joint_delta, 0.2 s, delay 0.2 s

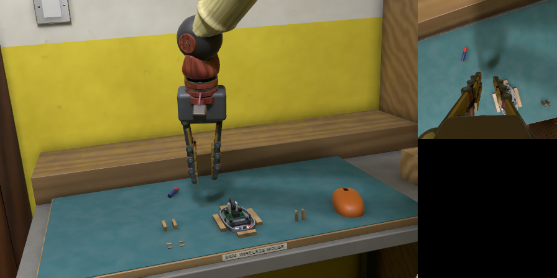R joints -25 8 33 89 -11 41 57, 590 220 102, 20 -5 -98, -41 -91 -4, 28. Torso joints 155. Camera -240 569 429, 88 -39 -28, -42 -91 -7

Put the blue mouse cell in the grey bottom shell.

R526662440335576618543500
